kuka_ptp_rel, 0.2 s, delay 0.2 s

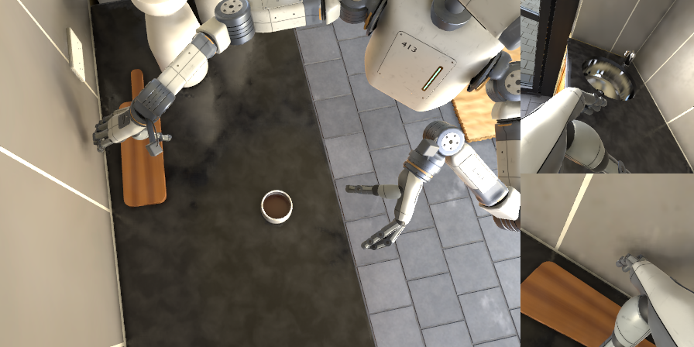R joints 74 54 -61 58 47 -75 51, 567 -471 112, -2 3 -100, 67 -75 -3, 96, tips 15 -36 107, 21 129 107, 4 131 108, -13 131 105, -31 125 83. L joints 61 41 -53 142 24 -102 144, 455 68 250, 62 -63 -47, -66 -74 13, 96, tips 15 12 123, 21 -106 124, 4 -106 125, -13 -107 122, -28 -104 102. Torso joints 617. Camera 698 -15 1109, -23 -15 -96, -55 83 0

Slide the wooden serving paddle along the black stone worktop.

R: PTP_REL {A1 1.04, A2 0.17, A3 -0.93, A4 0.02, A5 0.59, A6 -0.30, A7 -0.05}
L: PTP_REL {A1 1.00, A2 -0.13, A3 0.29, A4 -0.14, A5 1.06, A6 -0.46, A7 0.02}
SET_torso({t1 -16.6})
